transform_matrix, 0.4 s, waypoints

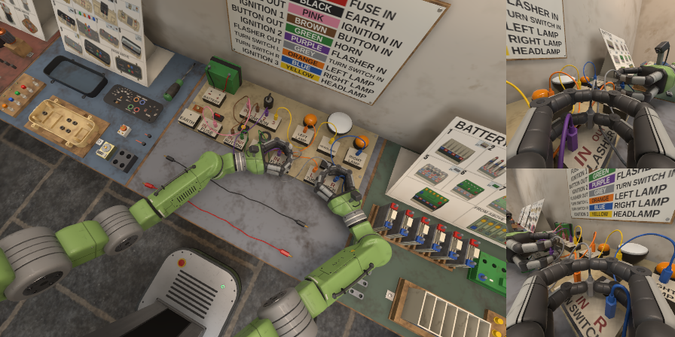R 684 -292 75, 66 74 -10, 75 -67 1, 0, tips 18 -7 131, 18 5 131, -18 11 130, -18 -12 130. L 681 -176 78, 59 -81 -2, -81 -59 0, 0, tips 18 7 132, 18 -4 131, -18 -11 131, -18 11 130. Base. Camera 361 -210 790, 29 16 -94, 46 -89 -1
right matrix: 0.063 0.746 0.663 0.684 0.084 -0.666 0.741 -0.292 0.994 0.009 -0.105 0.075; gripper: 0.000; thumb: 0.018 -0.007 0.131; index: 0.018 0.005 0.131; middle: -0.018 0.011 0.130; ring: -0.018 -0.012 0.130
left matrix: 0.007 -0.808 0.589 0.681 -0.017 -0.589 -0.808 -0.176 1.000 -0.005 -0.018 0.078; gripper: 0.000; thumb: 0.018 0.007 0.132; index: 0.018 -0.004 0.131; middle: -0.018 -0.011 0.131; ring: -0.018 0.011 0.130
base: 0.000 0.000 0.000

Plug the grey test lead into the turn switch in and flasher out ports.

right matrix: 0.074 0.746 0.661 0.681 0.086 -0.666 0.741 -0.293 0.994 0.001 -0.113 0.059; thumb: 0.018 0.010 0.118; index: 0.018 -0.021 0.109; middle: -0.018 -0.013 0.112; ring: -0.018 0.013 0.112
left matrix: 0.016 -0.808 0.589 0.679 -0.026 -0.589 -0.808 -0.173 1.000 -0.002 -0.031 0.060; thumb: 0.018 -0.011 0.118; index: 0.018 0.022 0.109; middle: -0.018 0.014 0.112; ring: -0.018 -0.013 0.113
